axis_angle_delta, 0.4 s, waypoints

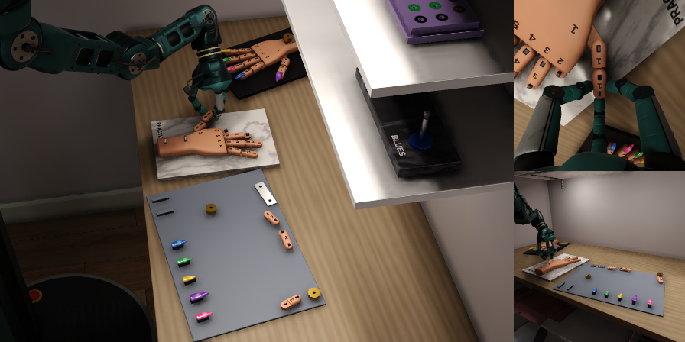R 480 280 39, -3 -5 -100, -26 96 -4, 22, tips 0 -19 152, 17 10 152, -16 9 152. Base. Camera 336 -1238 1389, 12 69 -72, 99 -16 0

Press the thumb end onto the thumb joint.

position: 0.0 0.0 -0.3; gripper: 0.7; thumb: 0.0 0.6 -0.2; index: -0.6 -0.6 -0.3; middle: 0.7 -0.3 -0.3
base: 0.0 0.0 0.0
